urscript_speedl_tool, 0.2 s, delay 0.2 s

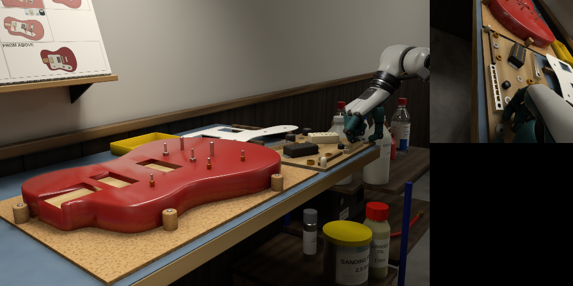R 354 252 961, 0 100 0, -95 0 -31, 14, tips 17 27 106, 17 68 108, 6 43 74, -10 40 66, -21 39 60. Base. Camera 258, -1 24 97, 100 4 0

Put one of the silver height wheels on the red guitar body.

speedl(in_tool([0.000, 0.000, 0.000, 0.00, 0.00, 0.00]), a=5)
rq_move(237)
set_thumb([0.006, 0.024, -0.003])
set_index([0.003, -0.022, 0.001])
set_middle([0.000, 0.000, 0.000])
set_ring([0.000, 0.000, 0.000])
set_little([0.000, 0.000, 0.000])
set_base([0.000, 0.000, 0.00])
